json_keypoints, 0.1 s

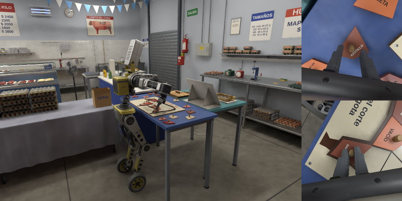R 218 -211 51, -31 33 -89, 73 68 0, 12. L 572 379 52, 7 -12 -99, -87 -50 0, 34. Base. Camera -660 -1717 629, 46 85 -27, 88 -48 -2
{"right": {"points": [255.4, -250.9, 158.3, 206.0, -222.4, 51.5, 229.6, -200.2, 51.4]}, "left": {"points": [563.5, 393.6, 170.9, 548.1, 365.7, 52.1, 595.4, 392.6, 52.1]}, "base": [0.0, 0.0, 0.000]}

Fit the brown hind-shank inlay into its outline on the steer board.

{"right": {"points": [254.9, -250.8, 150.6, 210.8, -218.2, 43.4, 225.4, -204.5, 43.5]}, "left": {"points": [563.6, 393.4, 154.8, 548.0, 365.7, 35.9, 595.4, 392.6, 35.9]}, "base": [-0.1, 0.0, 0.000]}
